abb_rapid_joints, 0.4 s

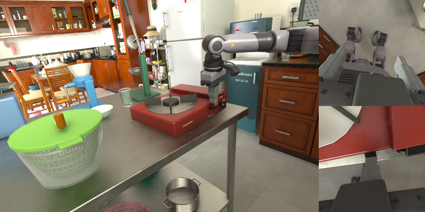R joints 78 83 -75 98 -98 97 -126, 384 -519 90, -1 -13 -99, -64 -76 11, 0. L joints 139 4 -97 77 -42 97 -106, 341 -17 350, 0 0 -100, 0 -100 0, 94. Torso joints 303. Camera 483 171 338, 16 -92 -35, -99 -12 -11
T_ROB_R: MoveAbsJ [78.5,83.2,-74.8,97.9,-97.7,96.5,-126.3], vmax, fine, tool0;
T_ROB_R: g_MoveTo 0.0;
T_ROB_L: MoveAbsJ [138.8,4.0,-97.4,77.4,-41.6,97.5,-106.4], vmax, fine, tool0;
T_ROB_L: g_MoveTo 94.0;
Set_torso [302.8];

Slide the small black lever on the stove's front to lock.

T_ROB_R: MoveAbsJ [78.0,83.4,-75.0,98.0,-97.8,95.8,-126.2], vmax, fine, tool0;
